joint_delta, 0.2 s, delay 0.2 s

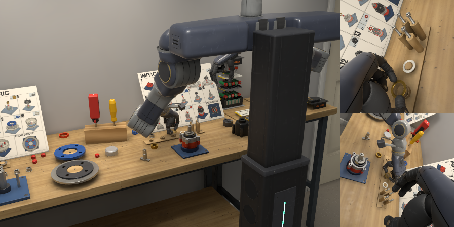R joints 56 76 -72 88 100 -80 -43, 494 -205 274, -1 -1 -100, 31 95 -1, 44, tips 15 17 125, 24 77 125, 6 76 125, -10 40 66, -21 39 60. L joints 10 44 -53 53 49 -50 -26, 591 1 24, -1 0 -100, -65 76 0, 15, tips 17 -25 107, 17 -67 108, 6 -44 64, -10 -42 58, -21 -41 53. Torso joints 669. Base. Camera -897 683 743, 85 -38 -36, -42 -91 -2

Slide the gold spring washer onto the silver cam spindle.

R500500500500500500500499t500500500i500500501m500500500r500500500l500500499 L537539487620488392582485t500498498i501505498m500500500r500500500l501501500 B500500500
